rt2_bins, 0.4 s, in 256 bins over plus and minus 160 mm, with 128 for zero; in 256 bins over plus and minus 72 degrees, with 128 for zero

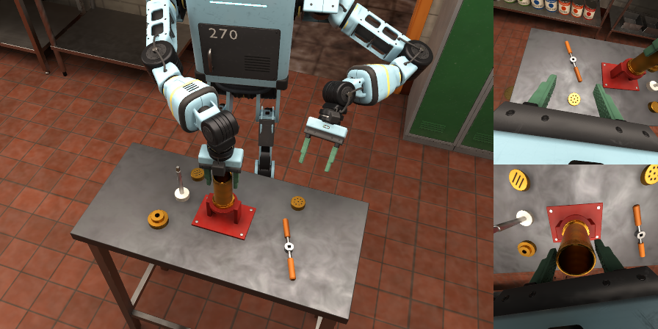R 571 19 177, 0 0 -100, 3 100 0, 65. L 486 270 197, 71 -22 -67, -29 -96 0, 66. Base. Camera 1328 171 1140, -65 -7 -76, -13 99 1

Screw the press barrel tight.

0 128 128 128 128 128 163 194 128 128 128 128 128 128 102 128 128 128
